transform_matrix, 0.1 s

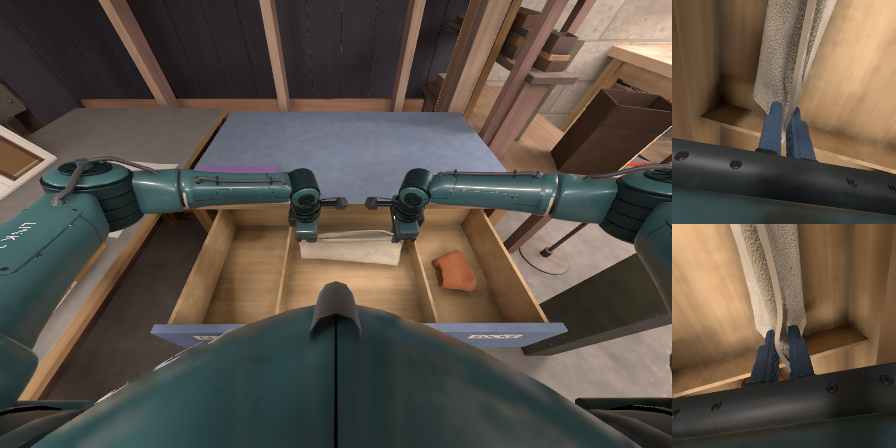R 487 -167 735, 15 -1 -99, 99 1 15, 12. L 486 70 735, 15 1 -99, -99 1 -15, 7. Base. Head 0 50. Camera 107 0 1242, 64 0 -77, 0 -100 0
right matrix: -0.008 0.988 0.152 0.487 1.000 0.010 -0.013 -0.167 -0.014 0.152 -0.988 0.735; gripper: 0.012
left matrix: -0.009 -0.989 0.150 0.486 -1.000 0.011 0.013 0.070 -0.014 -0.150 -0.989 0.735; gripper: 0.007
base: 0.000 0.000 0.000
head: 0.000 0.873

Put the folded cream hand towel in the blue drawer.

right matrix: -0.009 0.992 0.124 0.449 1.000 0.010 -0.013 -0.167 -0.014 0.124 -0.992 0.710; gripper: 0.000
left matrix: -0.010 -0.992 0.124 0.449 -1.000 0.012 0.013 0.070 -0.014 -0.124 -0.992 0.711; gripper: 0.000
